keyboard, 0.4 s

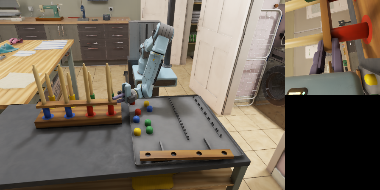R -132 509 828, -78 0 -62, 0 100 0, 13. Base. Camera 1478, 1 49 87, 100 -1 0

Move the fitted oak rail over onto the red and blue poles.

> d3 f1 w1 j1 z17
